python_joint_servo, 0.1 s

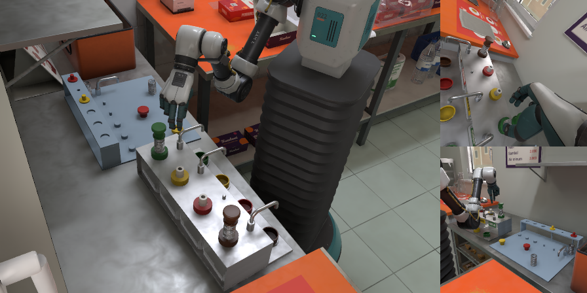R joints 27 8 121 18 -107 -7, 495 -229 1052, 6 -1 -100, 95 29 5, 44, tips 15 17 125, 24 76 126, 6 76 126, -10 40 66, -22 39 59. Torso joints 395. Base. Camera 1294 336 1834, -66 -35 -67, -53 85 7
arm.servo_j([0.474, 0.135, 2.115, 0.310, -1.870, -0.124])
arm.gripper.move(0.044)
arm.move_thumb(0.015, 0.017, 0.125)
arm.move_index(0.024, 0.076, 0.126)
arm.move_middle(0.006, 0.076, 0.126)
arm.move_ring(-0.010, 0.040, 0.066)
arm.move_little(-0.022, 0.039, 0.059)
torso.move(0.395)
base.move(0.000, 0.000, 0.000)

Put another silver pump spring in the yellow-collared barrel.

arm.servo_j([0.446, 0.205, 2.156, 0.261, -1.852, 0.018])
arm.move_little(-0.021, 0.039, 0.059)
